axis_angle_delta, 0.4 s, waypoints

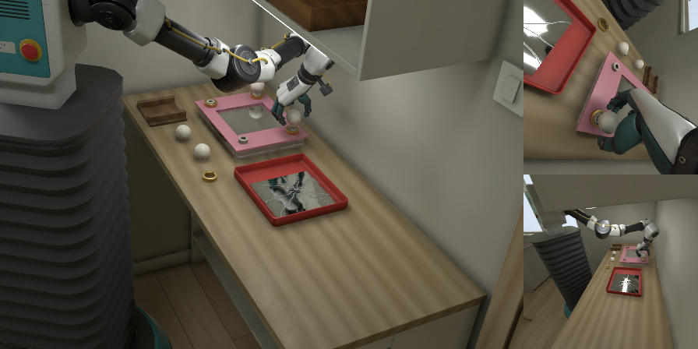R 434 -547 95, 38 -15 -91, -29 92 -27, 55, tips 15 12 124, 24 82 125, 6 81 125, -10 41 65, -22 40 58. Base. Camera -1297 -668 1033, 83 10 -55, 15 -99 6

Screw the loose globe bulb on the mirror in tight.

position: 0.4 0.2 0.2; rotation: -0.60 0.77 -0.20 19.0; gripper: 3.0; thumb: 0.0 1.3 0.0; index: 0.0 -1.3 0.0; middle: 0.0 -1.3 0.0; ring: 0.0 -0.1 0.0; little: 0.1 -0.1 0.2
base: 0.0 0.0 0.0
